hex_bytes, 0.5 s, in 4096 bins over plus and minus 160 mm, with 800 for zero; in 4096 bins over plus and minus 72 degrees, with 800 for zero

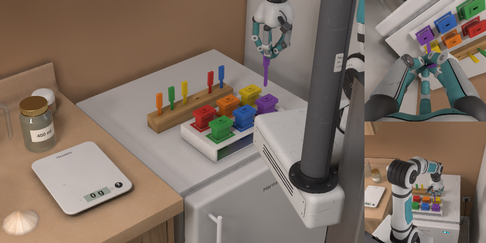R 222 765 1404, -2 100 1, -69 -2 73, 5, tips 0 -9 146, 11 -7 145, 5 11 146, -6 8 145, -6 -1 143. Base. Camera 1001, -1 57 82, 100 1 0

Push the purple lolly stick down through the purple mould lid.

7B77BC9DE7DA80F737FFF800800800800800800800800800800800800800800800800800800
